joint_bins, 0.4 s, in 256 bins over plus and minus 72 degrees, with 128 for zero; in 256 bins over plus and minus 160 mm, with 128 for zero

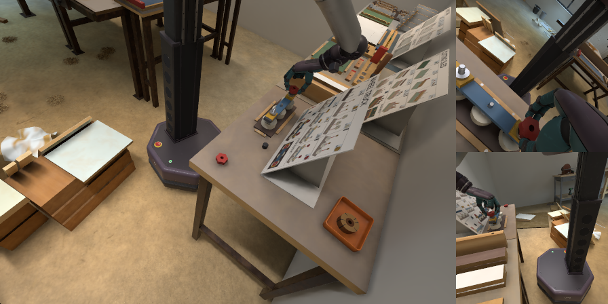R joints 1 89 50 72 128 -83 32, 433 186 923, 0 0 -100, -91 -42 0, 31, tips 15 22 124, 23 68 125, 6 69 125, -11 43 55, -22 42 51. Torso joints 926. Base. Camera 794 -542 1412, -40 48 -78, 61 77 17

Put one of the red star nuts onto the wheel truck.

154 126 129 146 147 170 184 43 128 128 128 128 128 128 128 128 128 128 128 128 128 128 128 128 128 128 128
